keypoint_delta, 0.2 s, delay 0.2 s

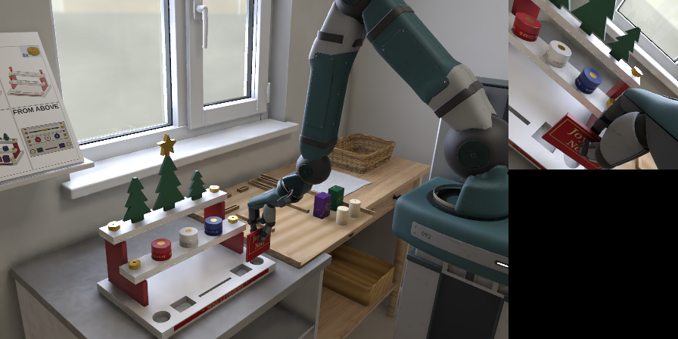R 31 529 961, -7 100 -4, -76 -3 65, 0, tips 15 39 124, 17 55 125, 7 45 63. Base. Camera 1439, 1 35 94, 100 -3 0

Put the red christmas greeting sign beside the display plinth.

R500500500503500497497500503t502509497i501490496m500500500 B600500500
